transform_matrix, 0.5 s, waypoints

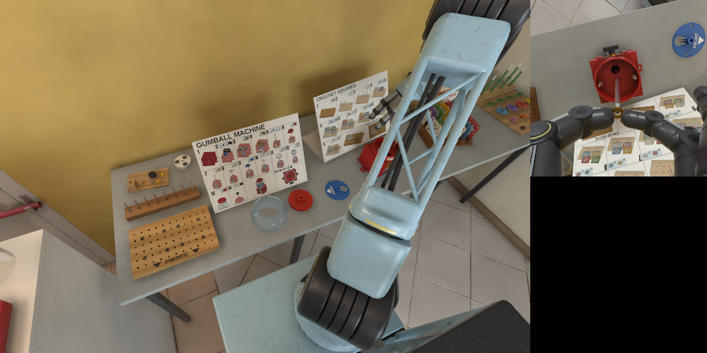R 522 -591 274, -3 2 -100, 26 97 1, 7, tips 0 -17 158, 30 101 174, 0 13 160, -30 100 174. Base. Camera 9 175 920, 56 -23 -80, -38 -93 0
matrix: -0.965 0.262 -0.031 0.522 0.261 0.965 0.020 -0.591 0.035 0.011 -0.999 0.274; gripper: 0.007; thumb: 0.000 -0.017 0.158; index: 0.030 0.101 0.174; middle: 0.000 0.013 0.160; ring: -0.030 0.100 0.174
base: 0.000 0.000 0.000

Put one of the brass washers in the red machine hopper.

matrix: -0.965 0.261 -0.036 0.523 0.261 0.965 0.020 -0.591 0.040 0.010 -0.999 0.260; gripper: 0.000; thumb: 0.000 -0.015 0.156; middle: 0.000 0.009 0.158
